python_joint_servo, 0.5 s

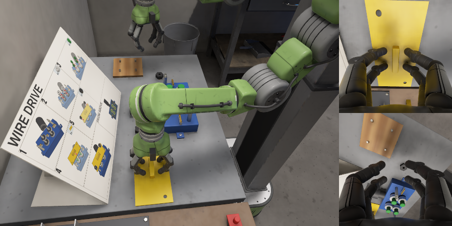R joints -8 -30 86 54 126 141 -71, 453 -143 141, 0 0 -100, -91 -41 0, 38, tips 19 -27 146, 18 27 146, -18 28 147, -18 -27 147. L joints 14 -4 29 79 132 131 118, 469 295 21, 0 1 -100, -100 0 0, 33, tips 19 24 146, 18 -25 147, -18 -24 147, -18 24 147. Torso joints 811. Base. Camera 498 650 635, -13 -66 -74, -99 13 6
right.servo_j([-0.142, -0.525, 1.496, 0.937, 2.195, 2.454, -1.233])
right.gripper.move(0.038)
right.move_thumb(0.019, -0.027, 0.146)
right.move_index(0.018, 0.027, 0.146)
right.move_middle(-0.018, 0.028, 0.147)
right.move_ring(-0.018, -0.027, 0.147)
left.servo_j([0.243, -0.068, 0.515, 1.374, 2.301, 2.291, 2.060])
left.gripper.move(0.033)
left.move_thumb(0.019, 0.024, 0.146)
left.move_index(0.018, -0.025, 0.147)
left.move_middle(-0.018, -0.024, 0.147)
left.move_ring(-0.018, 0.024, 0.147)
torso.move(0.811)
base.move(0.000, 0.000, 0.000)

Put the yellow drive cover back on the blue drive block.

right.gripper.move(0.039)
right.move_index(0.018, 0.028, 0.146)
right.move_ring(-0.018, -0.028, 0.146)
left.servo_j([0.244, -0.069, 0.514, 1.376, 2.303, 2.288, 2.061])
left.gripper.move(0.025)
left.move_thumb(0.019, 0.020, 0.146)
left.move_index(0.018, -0.019, 0.147)
left.move_middle(-0.018, -0.019, 0.147)
left.move_ring(-0.018, 0.019, 0.147)
